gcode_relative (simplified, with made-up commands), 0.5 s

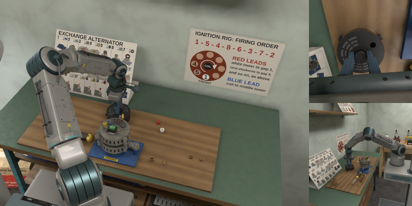R 597 84 75, 0 0 -100, -100 -1 0, 27. Base. Camera -416 -314 1087, 73 17 -67, 26 -96 4

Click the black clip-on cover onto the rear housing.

G91 G1 X-9.9 Y-2.8 Z41.3 A0.2 B0.1 C5.0 S13.8
